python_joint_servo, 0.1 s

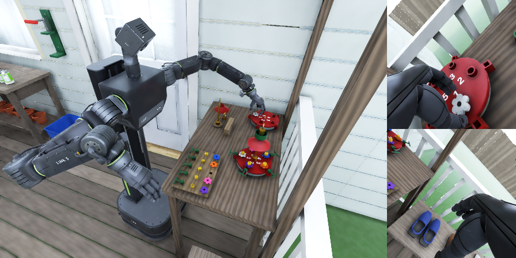R joints 142 98 -115 125 88 -81 19, 402 -379 249, 0 0 -100, 99 17 0, 81, tips 13 -10 103, 18 89 104, 3 90 105, -11 90 102, -24 88 86. L joints 104 78 -119 87 86 -36 12, 545 481 72, 3 0 -100, -100 1 -3, 42, tips 13 -11 104, 20 -66 105, 6 -66 105, -8 -34 56, -18 -33 50. Torso joints 676. Base. Camera 711 -630 774, -38 68 -62, 88 48 0
right.servo_j([2.483, 1.711, -2.008, 2.181, 1.538, -1.412, 0.335])
right.gripper.move(0.081)
right.move_thumb(0.013, -0.010, 0.103)
right.move_index(0.018, 0.089, 0.104)
right.move_middle(0.003, 0.090, 0.105)
right.move_ring(-0.011, 0.090, 0.102)
right.move_little(-0.024, 0.088, 0.086)
left.servo_j([1.811, 1.363, -2.082, 1.523, 1.499, -0.628, 0.216])
left.gripper.move(0.042)
left.move_thumb(0.013, -0.011, 0.104)
left.move_index(0.020, -0.066, 0.105)
left.move_middle(0.006, -0.066, 0.105)
left.move_ring(-0.008, -0.034, 0.056)
left.move_little(-0.018, -0.033, 0.050)
torso.move(0.676)
base.move(0.000, 0.000, 0.000)

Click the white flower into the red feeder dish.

right.servo_j([2.483, 1.712, -2.008, 2.182, 1.538, -1.412, 0.335])
left.servo_j([1.793, 1.359, -2.087, 1.520, 1.494, -0.605, 0.222])
left.gripper.move(0.041)
left.move_thumb(0.013, -0.012, 0.104)
left.move_index(0.020, -0.066, 0.106)
left.move_middle(0.006, -0.067, 0.105)
left.move_ring(-0.008, -0.033, 0.056)
